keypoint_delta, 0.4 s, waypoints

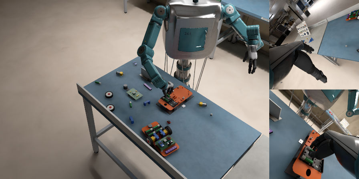R 225 1309 1320, 3 100 2, 78 -4 62, 9, tips 15 34 125, 23 58 125, 6 58 126. L 717 1062 1320, 0 100 0, -5 0 100, 96, tips 15 12 123, 21 -106 124, 4 -106 125. Base. Camera 1389, 0 69 72, 100 0 0

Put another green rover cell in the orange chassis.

R512509498505499505490500496t500513496i499495498m500492497 L500500500 B500500500
